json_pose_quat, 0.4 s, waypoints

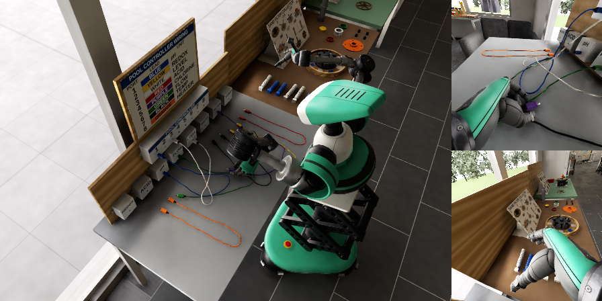R 495 -399 263, 70 1 -71, 0 -100 0, 96, tips 15 -12 123, 21 106 124, 4 106 125, -13 107 122, -28 104 102. L 435 178 17, 63 14 -76, 22 -98 0, 14, tips 15 -27 125, 15 -68 126, 7 -44 75, -10 -40 66, -22 -39 59. Base. Camera -14 975 1353, 32 -52 -79, -85 -53 0
{"right": {"position": [0.495, -0.399, 0.263], "rotation": [0.003, -0.925, -0.002, -0.381], "gripper": 0.096, "thumb": [0.015, -0.012, 0.123], "index": [0.021, 0.106, 0.124], "middle": [0.004, 0.106, 0.125], "ring": [-0.013, 0.107, 0.122], "little": [-0.028, 0.104, 0.102]}, "left": {"position": [0.435, 0.178, 0.017], "rotation": [0.038, -0.934, -0.103, -0.341], "gripper": 0.014, "thumb": [0.015, -0.027, 0.125], "index": [0.015, -0.068, 0.126], "middle": [0.007, -0.044, 0.075], "ring": [-0.010, -0.040, 0.066], "little": [-0.022, -0.039, 0.059]}, "base": [0.000, 0.000, 0.000]}

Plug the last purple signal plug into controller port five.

{"left": {"gripper": 0.005, "thumb": [0.015, -0.033, 0.125], "index": [0.015, -0.062, 0.126], "middle": [0.006, -0.044, 0.074], "ring": [-0.010, -0.040, 0.065], "little": [-0.021, -0.039, 0.059]}}
